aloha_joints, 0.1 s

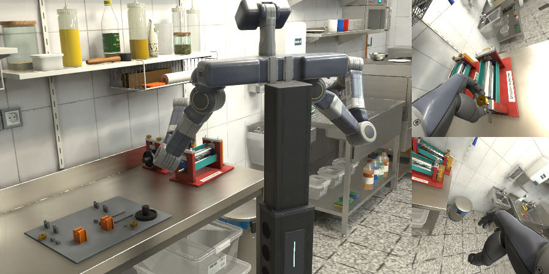R joints 99 52 -31 115 74 -115 -14, 281 -462 362, 0 0 -100, 100 1 0, 70, tips 15 4 124, 24 89 126, 6 89 125, -10 41 65, -22 39 59. L joints 40 38 -56 100 35 -82 2, 521 139 209, 0 0 -100, -89 45 0, 19, tips 16 -30 124, 23 -64 125, 6 -63 124, -10 -43 56, -22 -42 50. Torso joints 785. Base. Camera -1357 740 768, 91 -33 -26, -35 -94 -3
[0.696, 0.671, -0.979, 1.749, 0.605, -1.425, 0.030, 0.20, 0.016, -0.030, 0.124, 0.023, -0.064, 0.125, 0.006, -0.063, 0.124, -0.010, -0.043, 0.056, -0.022, -0.042, 0.050, 1.726, 0.908, -0.544, 2.006, 1.283, -2.014, -0.243, 0.73, 0.015, 0.004, 0.124, 0.024, 0.089, 0.126, 0.006, 0.089, 0.125, -0.010, 0.041, 0.065, -0.022, 0.039, 0.059, 0.785, 0.000, 0.000, 0.000]

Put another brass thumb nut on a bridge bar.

[0.696, 0.672, -0.979, 1.749, 0.607, -1.426, 0.030, 0.04, 0.018, -0.052, 0.116, 0.022, -0.052, 0.121, 0.006, -0.053, 0.120, -0.010, -0.042, 0.056, -0.021, -0.042, 0.050, 1.726, 0.908, -0.544, 2.006, 1.283, -2.014, -0.243, 0.73, 0.015, 0.004, 0.124, 0.024, 0.089, 0.126, 0.006, 0.089, 0.125, -0.010, 0.041, 0.065, -0.021, 0.039, 0.059, 0.785, 0.000, 0.000, 0.000]
